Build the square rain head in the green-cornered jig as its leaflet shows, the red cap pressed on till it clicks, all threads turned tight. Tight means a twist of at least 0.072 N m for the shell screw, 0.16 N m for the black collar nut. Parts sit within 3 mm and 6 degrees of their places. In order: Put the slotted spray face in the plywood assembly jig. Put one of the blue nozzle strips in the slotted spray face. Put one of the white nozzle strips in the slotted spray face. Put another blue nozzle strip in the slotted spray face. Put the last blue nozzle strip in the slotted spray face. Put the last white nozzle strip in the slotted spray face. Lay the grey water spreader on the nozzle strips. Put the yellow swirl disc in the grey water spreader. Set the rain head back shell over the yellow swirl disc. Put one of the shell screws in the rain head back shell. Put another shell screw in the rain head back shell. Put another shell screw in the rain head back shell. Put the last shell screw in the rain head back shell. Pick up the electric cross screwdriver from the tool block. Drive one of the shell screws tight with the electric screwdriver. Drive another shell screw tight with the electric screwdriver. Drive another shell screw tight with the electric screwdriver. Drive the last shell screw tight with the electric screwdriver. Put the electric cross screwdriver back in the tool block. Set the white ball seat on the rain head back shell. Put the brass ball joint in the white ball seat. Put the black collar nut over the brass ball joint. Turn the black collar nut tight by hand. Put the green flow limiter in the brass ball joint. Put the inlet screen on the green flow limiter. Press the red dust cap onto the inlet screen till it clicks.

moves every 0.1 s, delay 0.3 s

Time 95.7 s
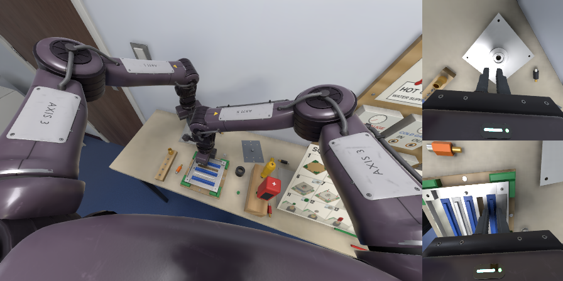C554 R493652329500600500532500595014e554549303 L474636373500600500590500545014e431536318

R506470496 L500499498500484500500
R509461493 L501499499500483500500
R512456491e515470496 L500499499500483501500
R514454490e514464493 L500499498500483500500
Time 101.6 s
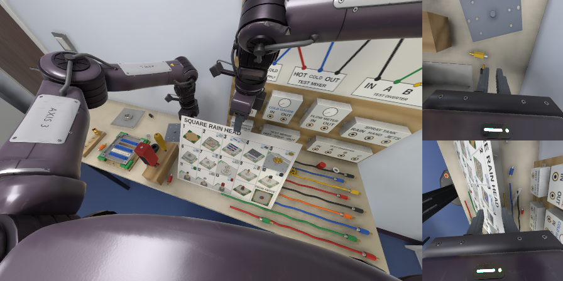C554 R525582329500600500543500590050e580499278 L473636374501600500532500595014e428541319

R527536517501506499500
R518544512501506500500
R511548507500506500500
R506550503500506500500
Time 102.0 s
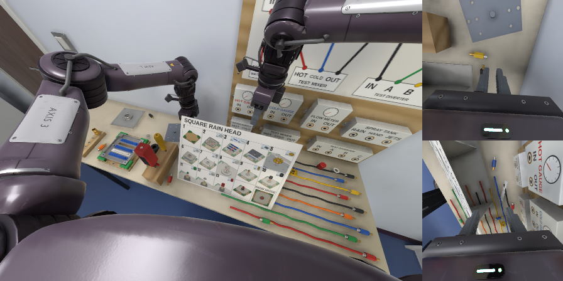C554 R540591340500600500551500586054e584505281 L473636373501600500532500595014e428541319

R503550501501506500500
R501550499501506500500
R500550498501506500500
R500548498501506500500
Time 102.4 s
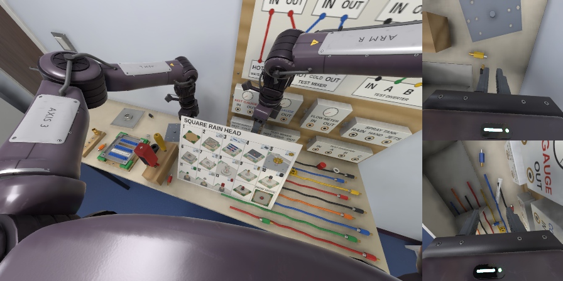C554 R545612344500600499559501581054e587517287 L473636373501600500532500595014e428541318

R500545499500505500500e497533513
R500540499500505500500
R500534499501506500500
R500526499501505500500e498524506
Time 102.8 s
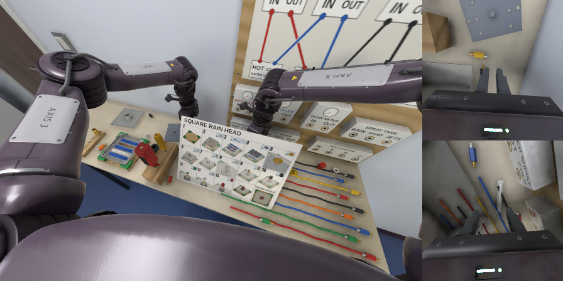C554 R545634344500600500566500575054e587530293 L473636373501600500532500595014e428541318

R500520498500504500500e500523504
R501511498e501516502
Re500507501
hold
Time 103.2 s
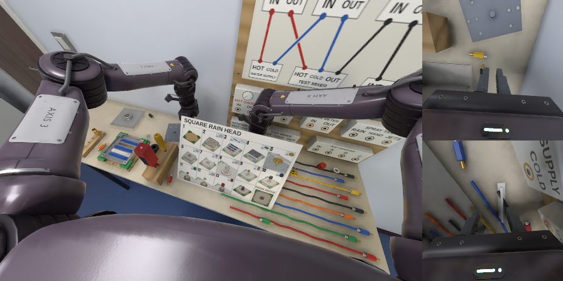C554 R545649344500600500571500570054e586540295 L473636373501600500532500595014e428541318

hold
hold
hold
R499499500
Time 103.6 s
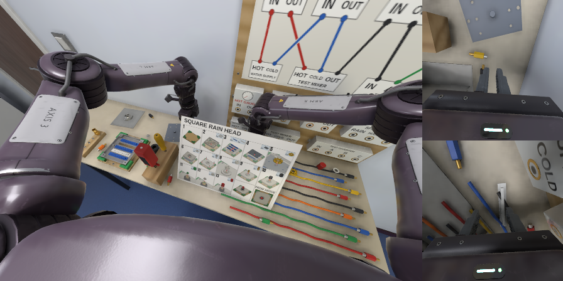C554 R545651344500600500572500569054e587542295 L473636373501600500532500595014e428541318

hold
hold
hold
R502506498501500500500
R503512497
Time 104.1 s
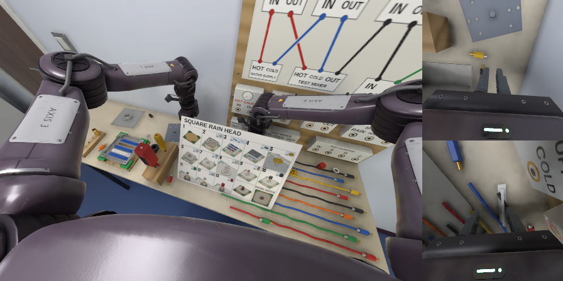C554 R545651344500600499572500569054e587542295 L473636373501600500532500595014e428541318

R502513497
R501510499
R500505499
hold
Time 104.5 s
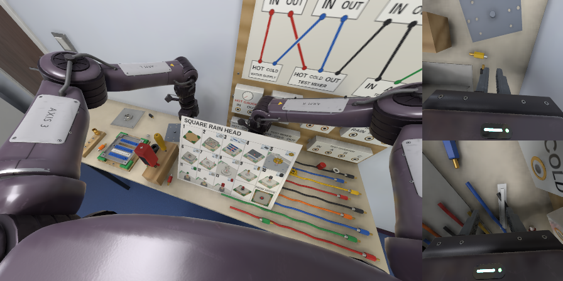C554 R546655343500600500572500569054e587544296 L473636373501600500532500595014e428541318

hold
hold
R500499499500499500460
R500500499500499500460
R500500499500500500460
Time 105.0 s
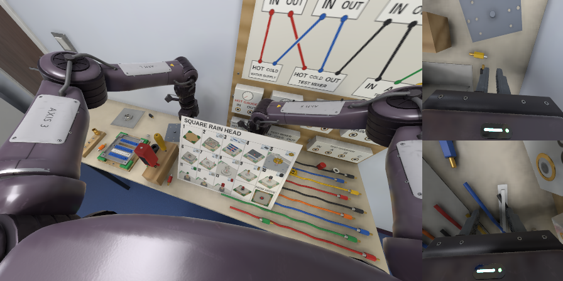C554 R546656343500600500572499569054e586545296 L473636373501600500532500595014e428541318

R500499499500500500460
R500499499500500500467
hold
hold
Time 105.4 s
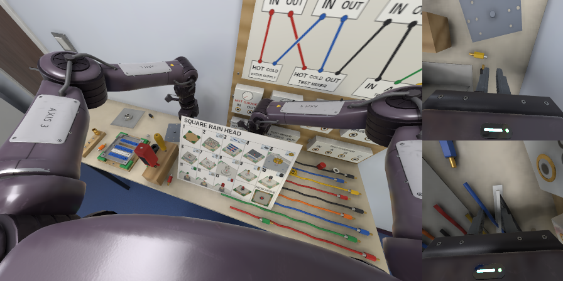C554 R546656343500600500572500570019e586545296 L473636373501600500532500595014e428541318

hold
R500497498 L500497498
R499486498 L500489498
R499472499 L500481499
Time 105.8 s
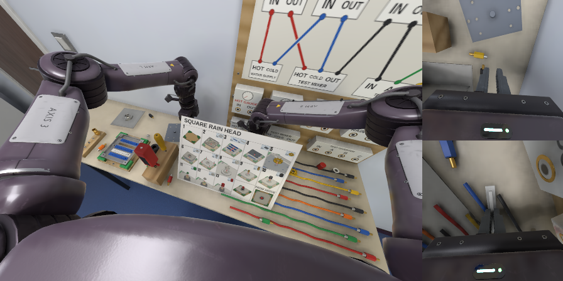C554 R546656344500600500572500570005e586545296 L473636373501600500532500595014e428541318

R497460499 L500485498
R496453498
R496449498e500472494
R495447499e498471493
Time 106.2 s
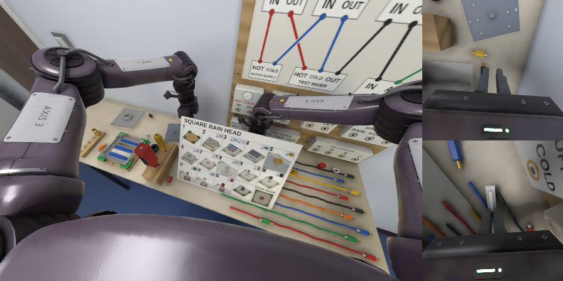C554 R545646343500600500572499570005e588539294 L473631373501600500532500595014e427539318

R494446499e497473493
R495446498e495474493
R495446498e493473492
R494446499e488468490
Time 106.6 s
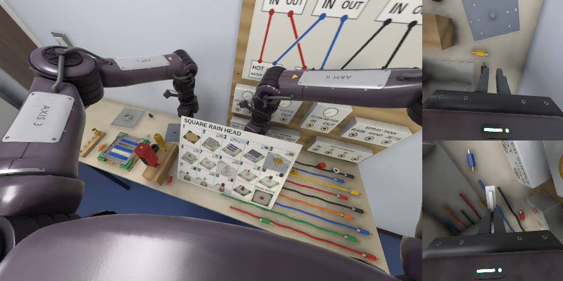C554 R543623343500600501572499570005e589526290 L473631373501600500532500595014e427539318

R494446499e483464488
R495446499e480463486
R495448498e477465484
R495451499e478472486
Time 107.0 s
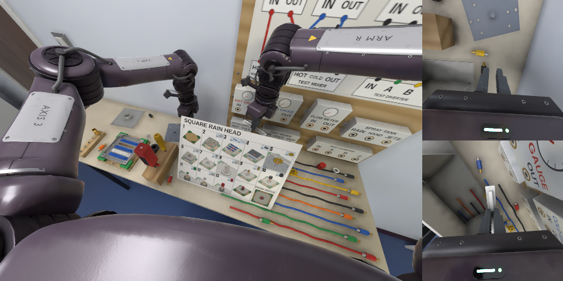C554 R540599343500600500572500570005e585512285 L473631373500600500532500595014e427539318

R496459499e480479490
R497468499e481482491
R499482499e486489495
Re493498500
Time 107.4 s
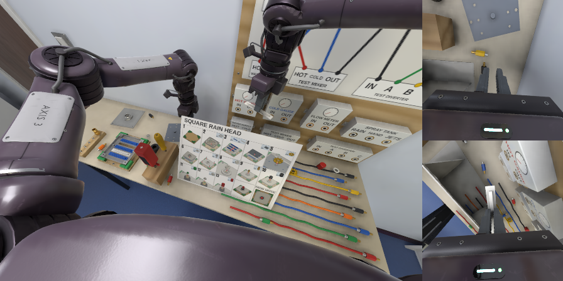C554 R538578344500600500572500570005e578498278 L473630373501600500532500595014e428539318

hold
hold
hold
hold
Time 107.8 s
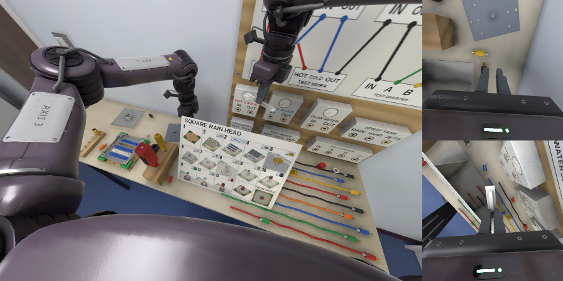C554 R538573344500600500572500570005e575495276 L473631373501600500532500595014e428539318

hold
R501500497
hold
hold
hold
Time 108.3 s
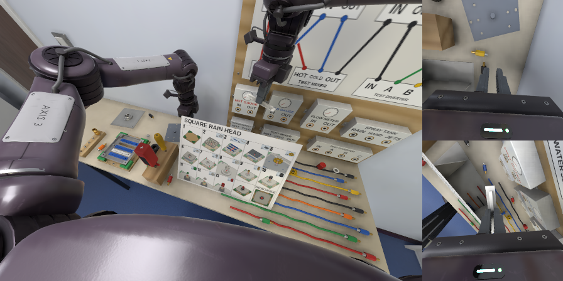C554 R538573343501600500572500570005e575495276 L473631373501600500532500595014e428539318

B500502501
B501507504
B503516509
B504525514
B505533518
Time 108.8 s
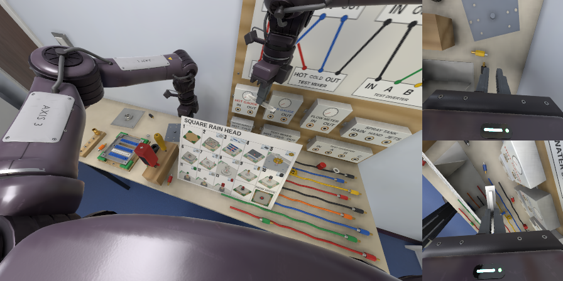C554 R538574343500600500572500570005e574495276 L473630373500600500532500595014e426539318

R494499500 B505540522
B506547526
B507552528
B508556530
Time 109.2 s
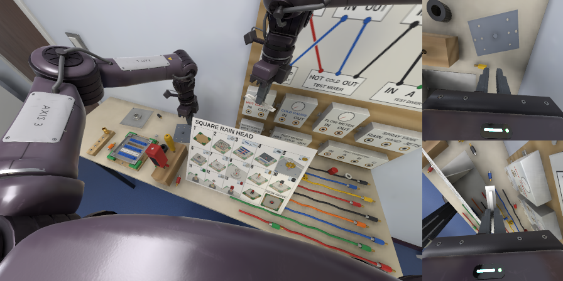C554 R537574343500600500572500570005e571495277 L472631374500600500532500595014e423539318

B508558532
B507560533
B507561533
B508560533
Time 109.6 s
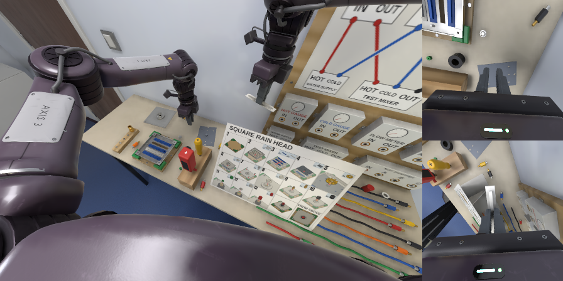C554 R538573343500600500572500570005e571495278 L473630373500600500532500595014e423539318

B508557532
B507554530
B506549527
B506544524
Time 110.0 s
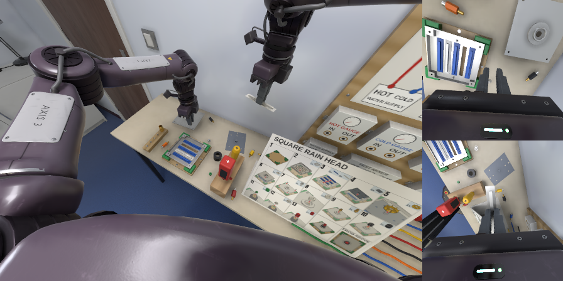C554 R538573343501600500572500570005e572495277 L473631373501600500532500595014e424539318

B505538521
B504530517
B503522512
B503514507
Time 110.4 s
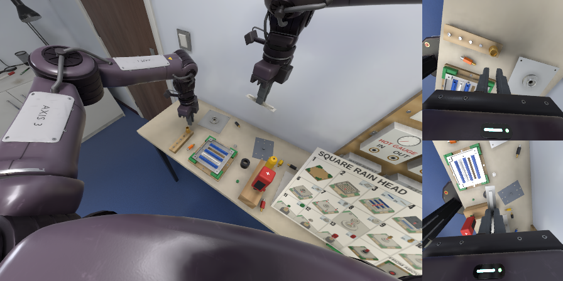C554 R538573343501600500572499570005e574495276 L474631373501600500532500595014e426539318

hold
hold
hold
hold
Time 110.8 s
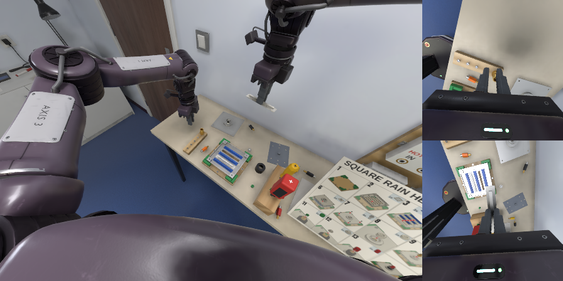C554 R539573343501600500572499570005e577495275 L474631373501600500532500595014e429539318

hold
hold
hold
hold
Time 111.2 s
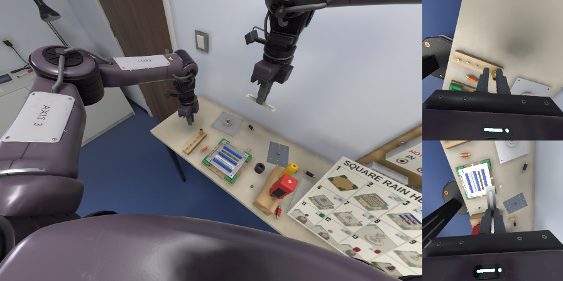C554 R538573343500600500572500570005e574495276 L473630373500600500532500595014e427539318

hold
R499509497500499500500
R495521496500498500500
R492532496500498500500
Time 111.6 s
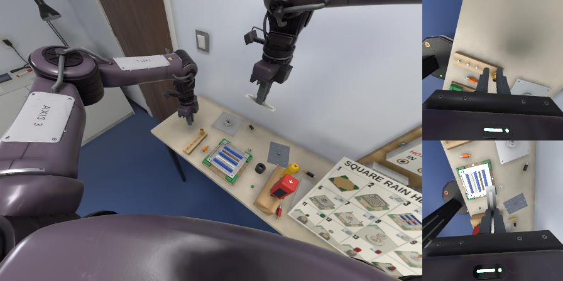C554 R538573343501600500572500570005e575495276 L473631373501600500532500595014e428539318

R491539497
R490545496500498501500
R489549495
R489550495501498500500
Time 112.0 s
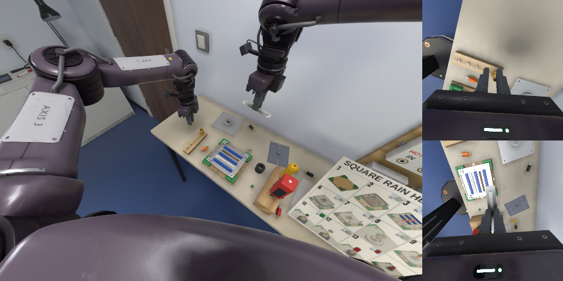C554 R535584343501600500570500571005e577500280 L473630373501600500532500595014e428539318

R489550495501498500500
R490550495500498500500
R490549495500498500500e490525518
R490546496501498501500e489524516
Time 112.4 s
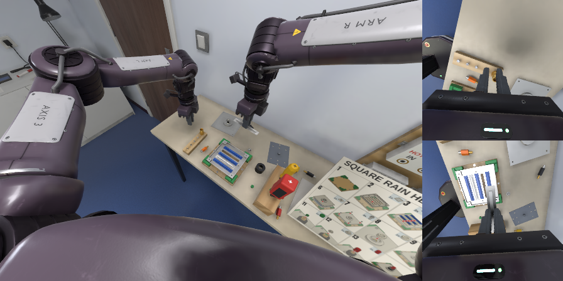C554 R530606341501600500568500573005e577511288 L473631373501600500532500595014e428539318

R491542496501498501500
R493537496501498500500
R494533496500498500500
R494528497500498501500e494524509
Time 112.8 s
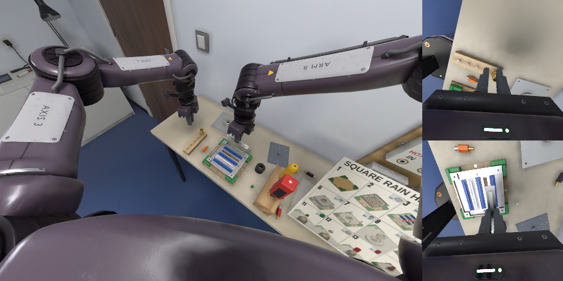C554 R526628340500600500566500575005e573521295 L473631373501600500532500595014e428539318

R496523497501498500500e498526508
R499518497500498500500
R500514499
R500508499
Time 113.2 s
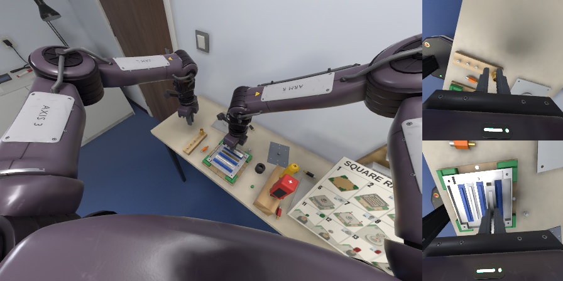C554 R523642339500600500563500577005e571531299 L473630373501600500532500595014e428538318

R501502499501500500500
hold
hold
hold
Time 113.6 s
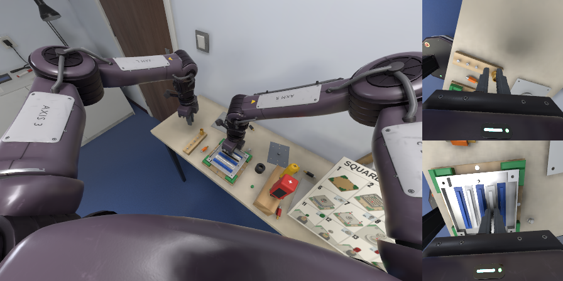C554 R522647339500600500562500578005e571534300 L473631373501600500532500595014e428539318

hold
R500499499
R500498500
hold
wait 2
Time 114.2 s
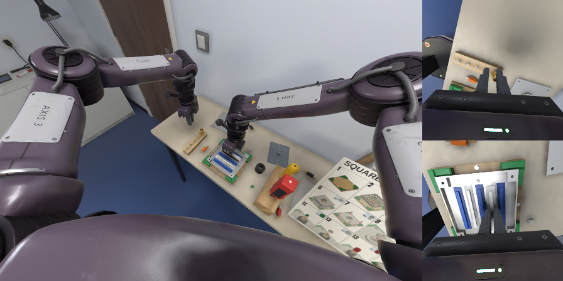C554 R523647339500600500562500578005e571534300 L473631373501600500532500595014e428539318

R500501498
R500502497499500500500
R500503497
R500504498
R500506499
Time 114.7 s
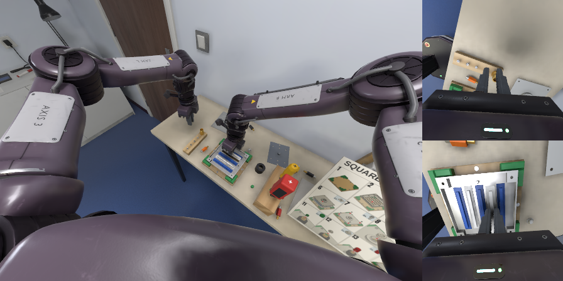C554 R522647339500600500562500578005e570534300 L473631373501600500532500595014e428539318

R501508499
R501509498
R500507499e499511502
R500503499
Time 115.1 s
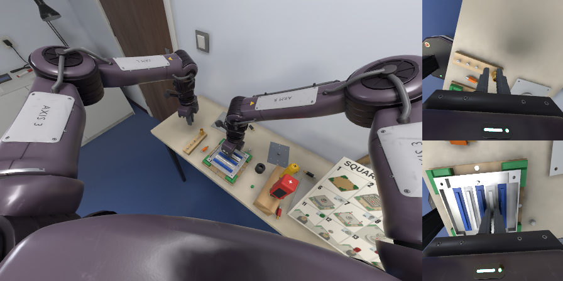C554 R522650339500600499562501578005e570536300 L473631373501600500532500595014e428539318

hold
hold
R501500498500500500510
R501500498500500500509
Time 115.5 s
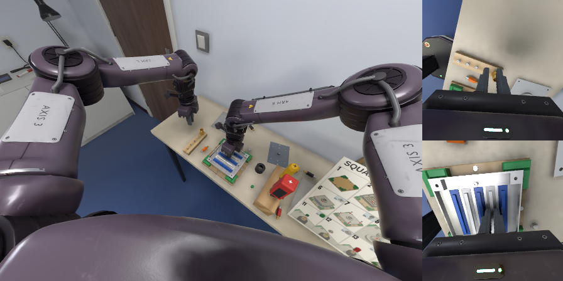C554 R522652339500600500562500578005e570539301 L473631373501600500532500595014e428539318

hold
hold
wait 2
R501498499
R504490499
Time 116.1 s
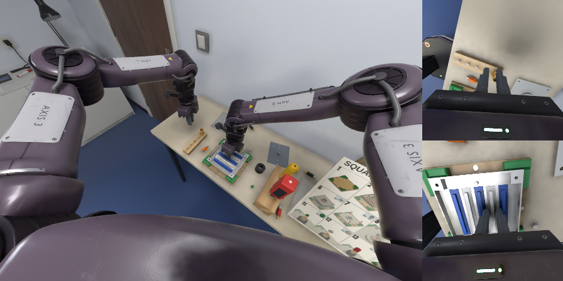C554 R522652339500600500562500578014e570539301 L473631373501600500532500595014e428539318

R510481500
R526483501
R541490501e532499490
R550495502e536505488
R552497503e536508486
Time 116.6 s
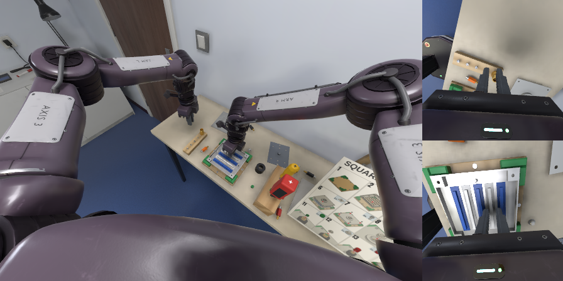C554 R526647339500600500562500578014e575535298 L473631373501600500532500595014e428539318

R552497504e532504485
R552498503e529507485
R551498503e526508485
R551498503e525510484
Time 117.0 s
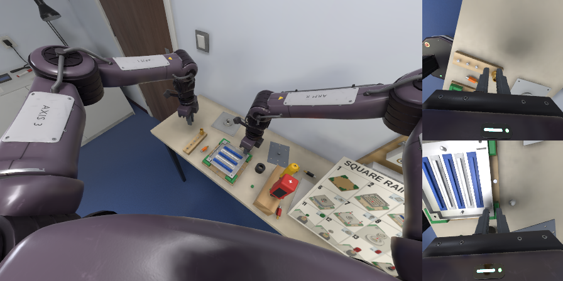C554 R547645341500600500562500578014e591536292 L473630373501600500532500595014e427538318

R549499502e521508485
R546500502e515505488
R540502502e510506492
R531505502e509512494
